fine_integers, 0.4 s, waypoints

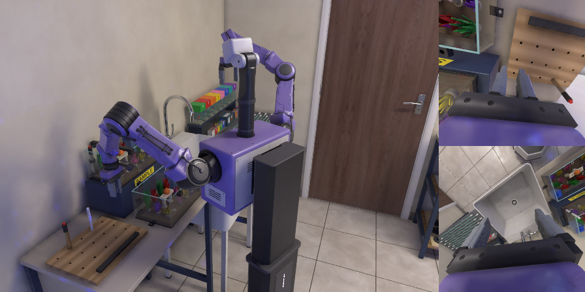R 473 -347 538, 0 0 -100, 0 100 0, 94. L 487 340 166, 0 -1 -100, -38 92 -1, 24. Base. Camera -699 858 929, 66 -63 -41, -70 -72 -1
47326,-34709,53797,0,31416,1,9400,48738,34031,16633,6148,-30791,209,2369,0,0,0

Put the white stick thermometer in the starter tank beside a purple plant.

47342,-34740,53775,-1,31417,-1,9400,52476,43806,14442,6163,-30808,72,2369,5,-4,-1
